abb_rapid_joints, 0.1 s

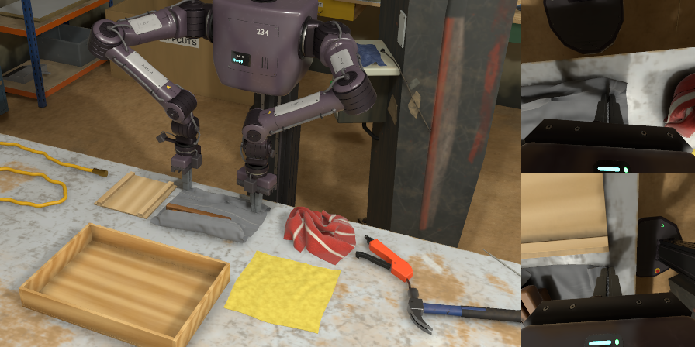R joints 92 32 -126 119 -58 -15 82, 334 -125 21, 0 0 -100, -100 0 0, 2. L joints 88 31 -120 113 -62 -14 159, 357 114 20, 0 1 -100, 18 98 1, 2. Torso joints 759. Base. Camera 1834 669 1114, -80 -29 -53, -37 93 3
T_ROB_R: MoveAbsJ [91.6,31.9,-125.6,118.5,-58.1,-14.8,82.0], vmax, fine, tool0;
T_ROB_R: g_MoveTo 2.2;
T_ROB_L: MoveAbsJ [87.6,30.7,-119.7,112.9,-62.5,-13.7,159.2], vmax, fine, tool0;
T_ROB_L: g_MoveTo 2.3;
Set_torso [758.7];
Set_base [0.0,0.0,0.0];

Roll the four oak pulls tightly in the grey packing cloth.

T_ROB_R: MoveAbsJ [91.5,31.7,-125.5,118.2,-58.1,-14.7,82.0], vmax, fine, tool0;
T_ROB_R: g_MoveTo 3.9;
T_ROB_L: MoveAbsJ [87.6,30.8,-119.8,112.8,-62.4,-13.7,159.0], vmax, fine, tool0;
T_ROB_L: g_MoveTo 3.9;
